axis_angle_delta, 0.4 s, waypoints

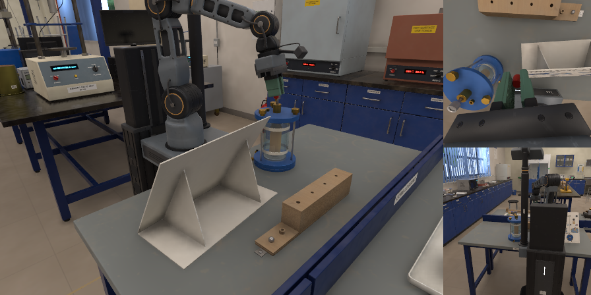R 376 123 1160, 24 4 -97, 22 -98 1, 13. Base. Camera 875 -553 1334, -68 62 -39, 68 74 -3

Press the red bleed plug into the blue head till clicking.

position: -10.2 10.5 -0.1; rotation: 0.07 0.11 0.99 4.8; gripper: 0.0
base: 0.0 0.0 0.0
